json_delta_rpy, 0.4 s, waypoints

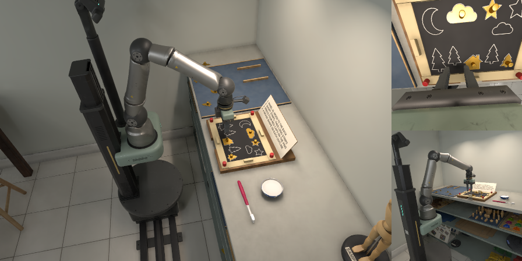R 449 -200 73, 0 0 -100, 0 -100 0, 32. Base. Camera 232 -1123 1010, 6 70 -71, 98 -16 -8

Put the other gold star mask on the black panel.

{"arm": {"position": {"x": 9.5, "y": 145.0, "z": 3.7}}, "base": {"forward": 0.0, "left": -0.1, "turn_left": 0.0}}
